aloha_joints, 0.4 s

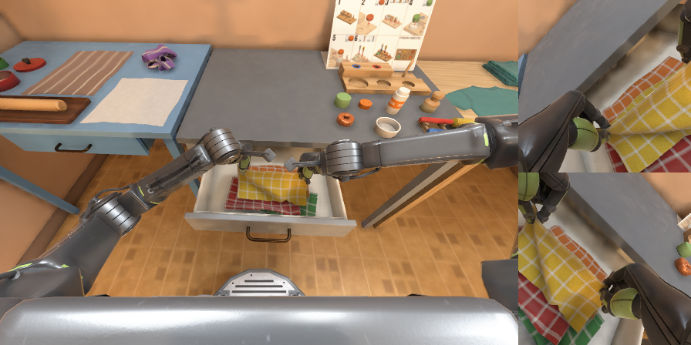R joints 97 46 -119 125 -134 62 -91, 420 -144 807, -11 1 -99, 99 11 -11, 0, tips 22 62 116, 22 74 128, 5 40 120, -10 43 56, -22 42 51. L joints 45 23 -56 111 27 -93 51, 463 44 805, -8 0 -100, -98 19 8, 0, tips 9 -41 124, 18 -48 125, 6 -45 63, -10 -43 56, -22 -42 51. Torso joints 350. Base. Head 0 54. Camera 95 -1 1308, 58 0 -81, 0 -100 0
[0.789, 0.402, -0.984, 1.941, 0.472, -1.617, 0.897, 0.00, 0.009, -0.041, 0.124, 0.018, -0.048, 0.125, 0.006, -0.045, 0.063, -0.010, -0.043, 0.056, -0.022, -0.042, 0.051, 1.700, 0.795, -2.082, 2.189, -2.334, 1.083, -1.582, 0.00, 0.022, 0.062, 0.116, 0.022, 0.074, 0.128, 0.005, 0.040, 0.120, -0.010, 0.043, 0.056, -0.022, 0.042, 0.051, 0.350, 0.000, 0.000, 0.000, -0.001, 0.951]

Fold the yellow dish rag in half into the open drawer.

[0.777, 0.403, -0.992, 1.916, 0.452, -1.581, 0.889, 0.00, 0.017, -0.063, 0.115, 0.021, -0.027, 0.114, 0.006, -0.045, 0.063, -0.010, -0.043, 0.056, -0.021, -0.041, 0.052, 1.673, 0.789, -2.088, 2.168, -2.371, 1.069, -1.574, 0.00, 0.018, 0.069, 0.112, 0.021, 0.064, 0.126, 0.005, 0.038, 0.119, -0.011, 0.043, 0.056, -0.021, 0.042, 0.051, 0.350, 0.000, 0.000, 0.000, 0.001, 0.950]
